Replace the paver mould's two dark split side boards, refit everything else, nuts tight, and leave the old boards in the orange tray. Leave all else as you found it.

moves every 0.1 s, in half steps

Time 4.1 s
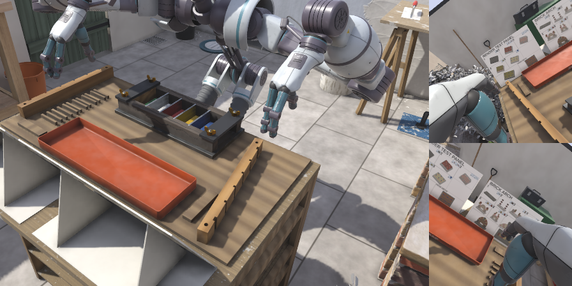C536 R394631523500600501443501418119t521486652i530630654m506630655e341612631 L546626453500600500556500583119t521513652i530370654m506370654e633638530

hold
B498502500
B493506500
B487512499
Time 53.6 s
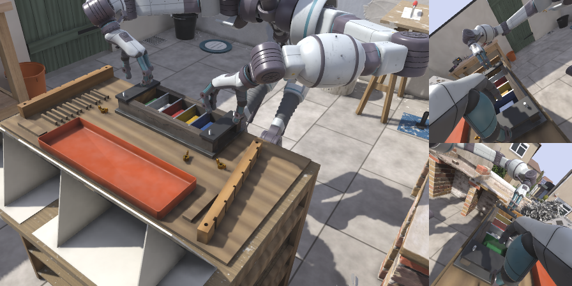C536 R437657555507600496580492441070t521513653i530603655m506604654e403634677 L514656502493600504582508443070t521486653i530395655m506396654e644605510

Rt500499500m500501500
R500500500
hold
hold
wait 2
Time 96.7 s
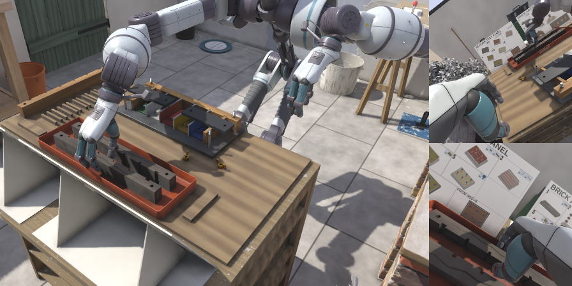C536 R426673460500600500442500419037t521529653i530587655m505586654e441628597 L568640491500600500557500582049t521477653i530407654m506408655e693613539

R500470500e500478500
R496442507500498500500t501498500i500502500m501503500e493464504
R484440533500488500500t500497500i500503500m501504500e465476532
R469464562500476500500e436498567
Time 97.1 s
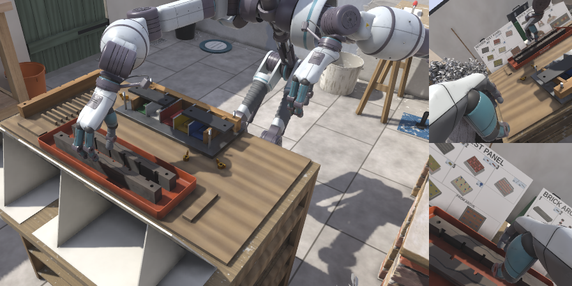C536 R425664463499600500445500416040t521528653i530588655m506589654e438623599 L569640491500600500557500582049t521477653i530407654m506408655e693613539

R454484583499466498500e421510588
R448496591499462498500
R449500595501462498500
R453500594502462499500
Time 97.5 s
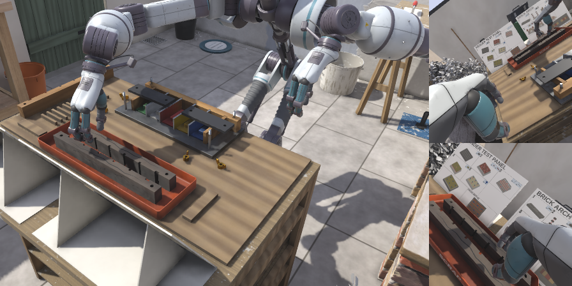C536 R415662481499600500468500405043t521526653i530590655m506590654e422627619 L568640491500600500557500582049t521477653i530407654m506408655e693613539

R453500594500460500500e448518589
R451500594501460498500e455514587
R447500595501462498500e463514583
R449500595501462498500e469514575
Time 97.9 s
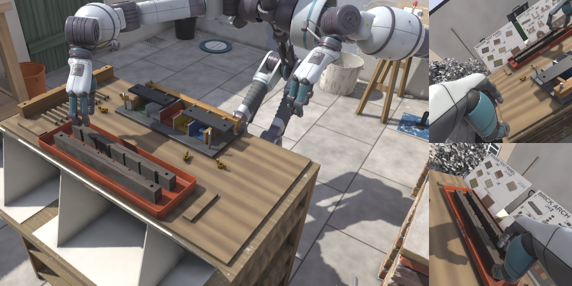C536 R405661501499600499496499400043t521526653i530590655m506590654e412630638 L568640491500600500557500582049t521477653i530407654m506408655e693613539

R451502594501460498500e474514571
R451502594501460498500e478512564
R451502594502462499500
R449500595502462499500
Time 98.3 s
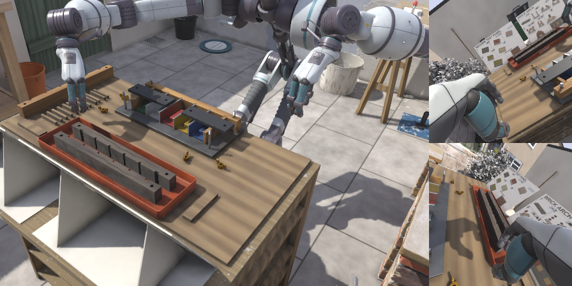C536 R395661521499600499524500403043t521526653i530590655m506590654e407633653 L568640491500600500557500582049t521477653i530407654m506408655e693613539

R449500595502462499500
R451500592501462498500
R451502592502462499500e490496540
R451502594502460499500
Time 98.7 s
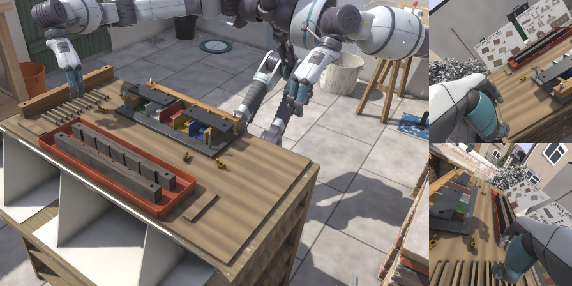C536 R385661541499600499550499413043t521526653i530590655m506590654e405634663 L568640491500600500557500582049t521477653i530407654m506408655e693613539

R449500595502460499500
R451502594504462499500
R451502592504462499500
R454504587502464499500e497490519
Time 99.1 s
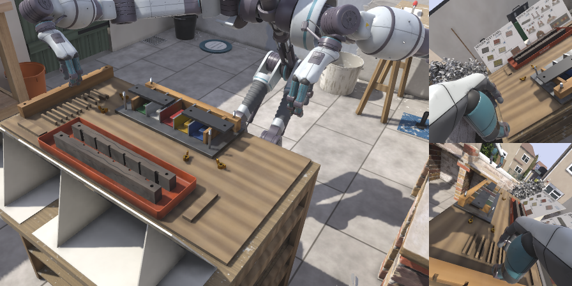C536 R375661561500600499572500431043t521526653i530590655m506590654e403634670 L568640491500600500557500582049t521477653i530407654m506408655e693613539

R464514566502472499500e498492515
R479522543502482499500
R491520519
hold
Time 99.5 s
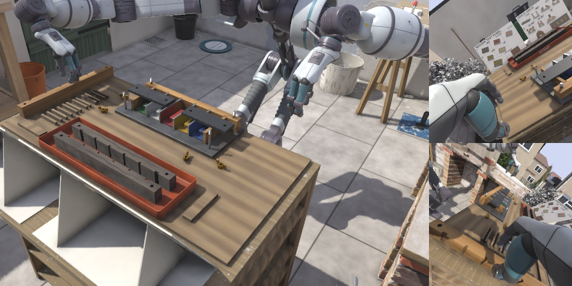C536 R370664571500600499582499442043t521526653i530590655m506590654e403634673 L568640491500600500557500582049t521477653i530407654m506408655e693613539

hold
R500500500
hold
hold
hold
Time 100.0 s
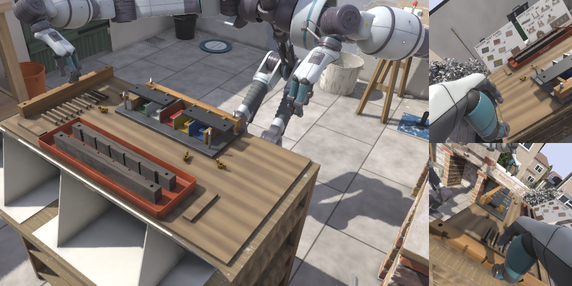C536 R370665571500600500582499442043t521526653i530590655m506590654e403634673 L568640491500600500557500582049t521477653i530407654m506408655e693613539

R499522496501498502500
R500540492
R498550494
R499542498
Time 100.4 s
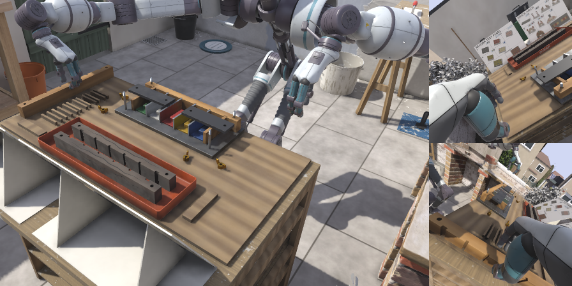C536 R370671570500600500582500443043t521526653i530590655m506590654e404636672 L568640491500600500557500582049t521477653i530407654m506408655e693613539

R500524500
hold
R500500500
Rt500502500i500498500m500499500
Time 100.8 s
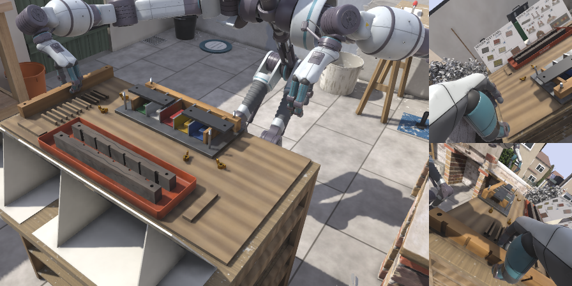C536 R370674570500600500582500443043t521526653i530590655m506590654e404638673 L568640491500600500557500582049t521477653i530407654m506408655e693613539

Rt500505500i500495500m500495500
Rt500508500i500492500m500492500
Rt500510500i500490500m500489500
Rt500510500i500489500m500489500
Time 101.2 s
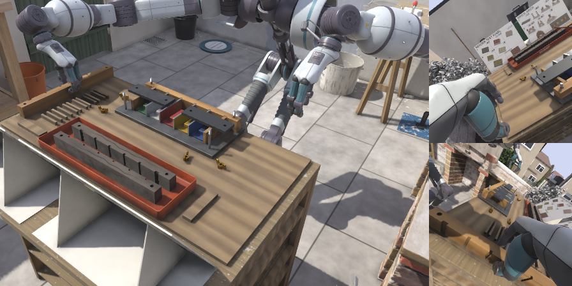C536 R369674570500600500582500443028t521534653i530582655m506583654e404638673 L568640491500600500557500582049t521477653i530407654m506408655e693613539

Rt500508500i500498500m500495500
Rt501507498i500495498m500499499
Rt502518494i499489496m500496497
Rt503525491i499483494m500492496
